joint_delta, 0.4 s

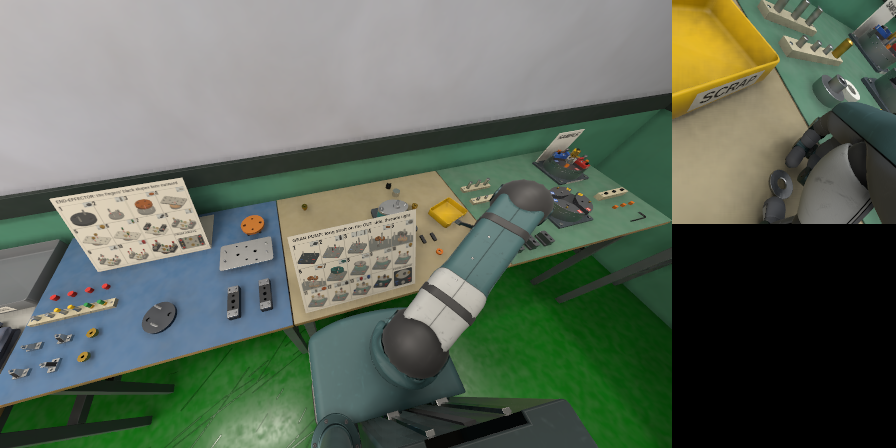R joints 56 62 86 -5 0, 431 -533 -4, 0 0 -100, 55 -83 0, 20, tips 16 22 106, 17 71 107, 6 43 74. Torso joints 694. Base. Camera 13 158 818, 59 -12 -80, -20 -98 0

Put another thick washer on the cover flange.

R500501500500500492t501505500i501495501m500500500 B500500500
